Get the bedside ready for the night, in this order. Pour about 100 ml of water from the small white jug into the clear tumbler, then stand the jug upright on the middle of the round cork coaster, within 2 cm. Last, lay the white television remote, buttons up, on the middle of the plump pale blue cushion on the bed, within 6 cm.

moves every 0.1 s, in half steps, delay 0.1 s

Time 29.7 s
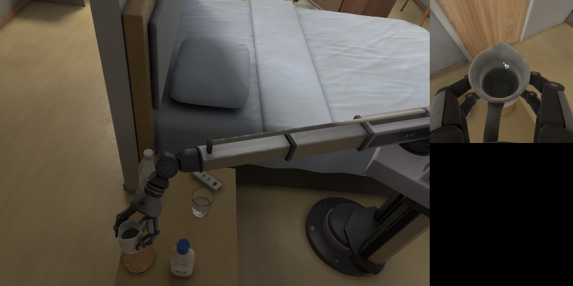C548 R461727352464568436413500549058t519462646i518536646m482537646r482460646e507685398

hold
R502500501
hold
hold
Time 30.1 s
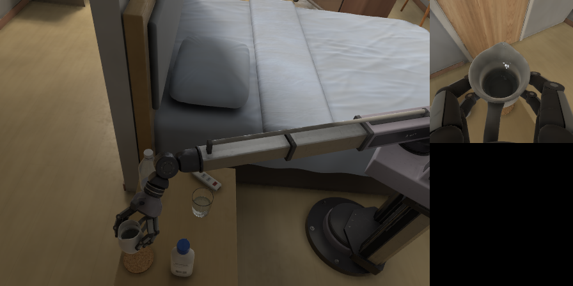C548 R461727352464568436413500549058t519462646i518536646m482537646r482460646e507685398

hold
hold
hold
hold
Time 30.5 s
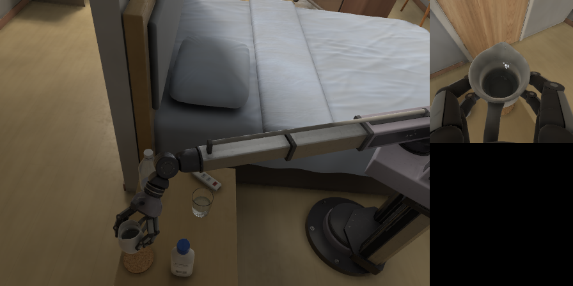C548 R461727352464568436413500549058t519462646i518536646m482537646r482460646e507685398

hold
hold
hold
hold
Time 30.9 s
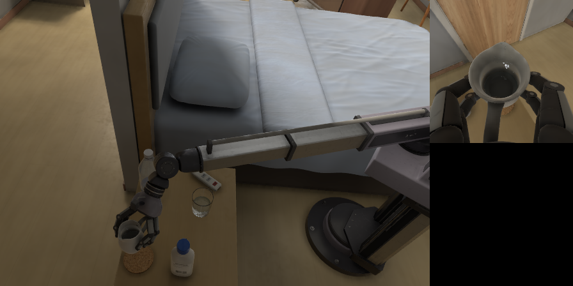C548 R461727352464568436413500549058t519462646i518536646m482537646r482460646e507685398

hold
hold
hold
hold
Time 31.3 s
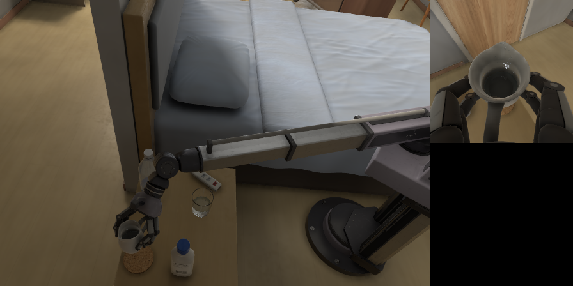C548 R461727352464568436413500549058t519462646i518536646m482537646r482460646e507685398

hold
hold
hold
hold
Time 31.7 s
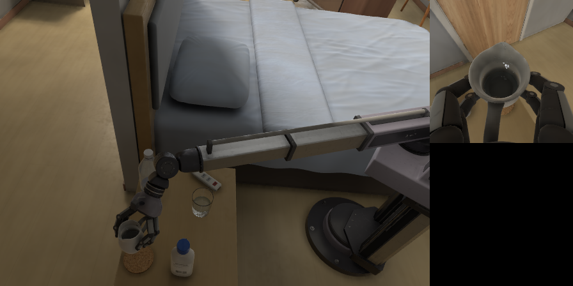C548 R461727352464568436413500549058t519462646i518536646m482537646r482460646e507685398

hold
hold
hold
hold
